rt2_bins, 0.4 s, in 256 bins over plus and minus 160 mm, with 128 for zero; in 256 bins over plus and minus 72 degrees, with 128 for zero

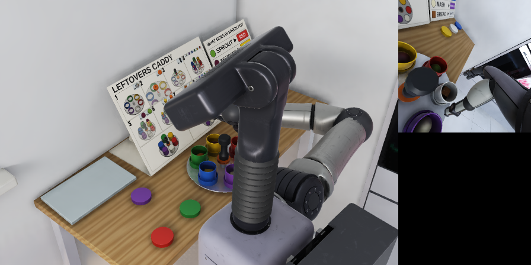R 381 -412 101, 0 0 -100, 1 -100 0, 81, tips 12 -8 104, 20 86 105, 5 87 106, -8 34 55. Base. Camera -259 413 950, 57 -55 -61, -69 -72 0

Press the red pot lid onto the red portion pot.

0 137 134 141 122 125 132 0 128 128 128 128 128 128 128 128 128 128 128 128 128 128 128
